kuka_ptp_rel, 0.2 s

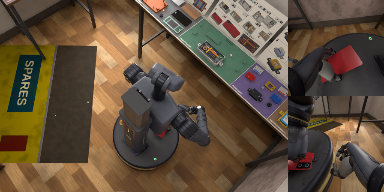R joints 22 22 -60 67 94 -67 -55, 289 -36 279, -63 13 -77, 16 99 4, 13, tips 17 27 106, 18 66 108, 6 43 74, -10 40 65, -21 39 59. L joints 14 24 -85 100 41 -46 6, 117 -56 290, -48 0 -88, -27 95 15, 65, tips 15 -5 124, 23 -88 125, 6 -82 125, -10 -43 56, -22 -41 51. Torso joints 355. Base. Camera -400 -314 2164, 29 27 -92, 74 -67 4

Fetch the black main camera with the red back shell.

R: GRIP(13.1)
L: PTP_REL {A1 2.42, A2 0.03, A3 -1.03, A4 -0.78, A5 4.19, A6 -0.51, A7 -3.91}
L: GRIP(49.8)
